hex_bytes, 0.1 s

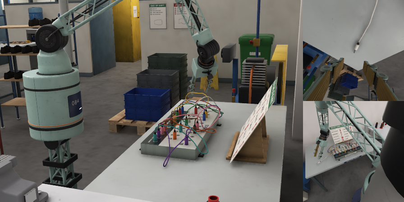R 259 510 2087, -6 77 64, -98 8 -18, 66. Base. Camera 633, -1 26 96, 100 4 0

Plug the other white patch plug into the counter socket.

88680D8808157A98899F9800800800
